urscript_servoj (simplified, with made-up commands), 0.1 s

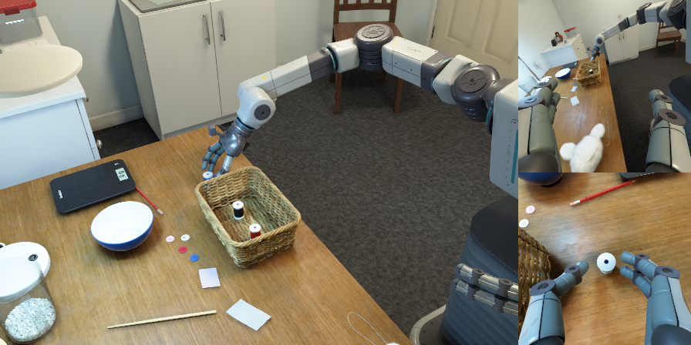R joints 67 91 -63 83 -89 38 -87, 644 -643 48, 62 -11 -78, -17 -99 0, 45, tips 0 -32 146, 12 31 147, -12 30 147. L joints 46 28 -1 114 -74 90 -147, 492 116 310, 0 -96 -26, -95 8 -29, 126, tips 0 75 145, 12 -74 147, -12 -74 147. Torso joints 125. Camera 985 351 847, -35 -71 -61, -88 47 -4
right: servoj([1.1635, 1.5938, -1.0934, 1.4522, -1.5564, 0.6668, -1.5258])
right: rq_move(164)
right: set_thumb([0.000, -0.032, 0.146])
right: set_index([0.012, 0.031, 0.147])
right: set_middle([-0.012, 0.030, 0.147])
left: servoj([0.8023, 0.4866, -0.0160, 1.9883, -1.2943, 1.5739, -2.5645])
left: rq_move(0)
left: set_thumb([0.000, 0.075, 0.145])
left: set_index([0.012, -0.074, 0.147])
left: set_middle([-0.012, -0.074, 0.147])
set_torso([0.125])

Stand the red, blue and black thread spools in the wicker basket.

right: servoj([1.1471, 1.5677, -1.1008, 1.4252, -1.5620, 0.6394, -1.5313])
right: rq_move(180)
right: set_thumb([0.000, -0.026, 0.145])
right: set_index([0.012, 0.027, 0.146])
right: set_middle([-0.012, 0.025, 0.146])
left: servoj([0.8017, 0.4867, -0.0150, 1.9895, -1.2937, 1.5741, -2.5642])
